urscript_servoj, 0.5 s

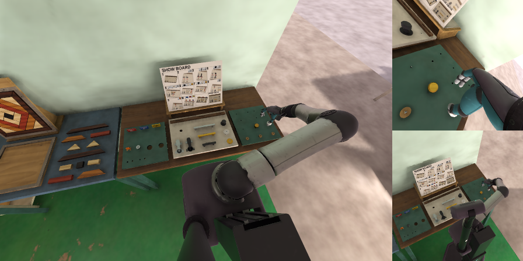R joints 77 74 31 65 12 40 -93, 449 -461 961, 0 0 -100, 96 27 0, 52, tips 15 13 125, 24 81 125, 7 80 125, -9 40 66, -21 40 59. Torso joints 883. Base. Head -12 60. Camera 6 137 1751, 49 -10 -87, -20 -98 0
servoj([1.3408, 1.2987, 0.5326, 1.1294, 0.2038, 0.6915, -1.6317])
rq_move(116)
set_thumb([0.015, 0.013, 0.125])
set_index([0.024, 0.081, 0.125])
set_middle([0.007, 0.080, 0.125])
set_ring([-0.009, 0.040, 0.066])
set_little([-0.021, 0.040, 0.059])
set_torso([0.883])
set_base([0.000, 0.000, 0.0000])
set_head([-0.2013, 1.0494])

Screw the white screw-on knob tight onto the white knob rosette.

servoj([1.2863, 1.5151, 0.5298, 0.6876, 0.1194, 1.0723, -1.8124])
rq_move(115)
set_middle([0.006, 0.080, 0.125])
set_little([-0.021, 0.039, 0.059])
set_base([0.000, 0.000, -0.0001])
